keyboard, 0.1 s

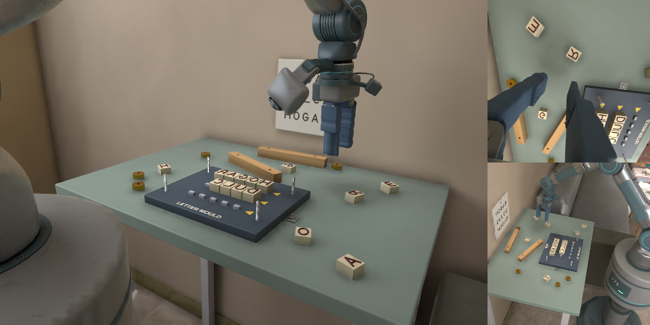R 189 207 706, 5 100 2, -70 5 -71, 37. Base. Camera 311, 1 32 95, 100 -2 0

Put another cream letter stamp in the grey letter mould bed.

> d27 f5 w1 k1 q10 l1
